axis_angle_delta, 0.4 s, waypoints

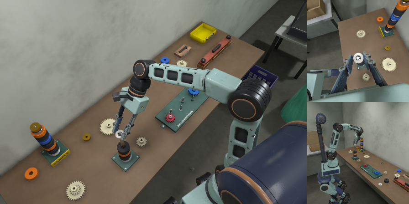R 410 255 265, -13 53 -84, 97 25 0, 36. Base. Camera -35 397 1071, 49 -33 -80, -55 -84 1

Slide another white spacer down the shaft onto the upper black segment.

position: 0.0 -0.1 -4.1; rotation: 0.17 0.24 -0.96 1.1; gripper: 2.6
base: 0.0 0.0 0.0
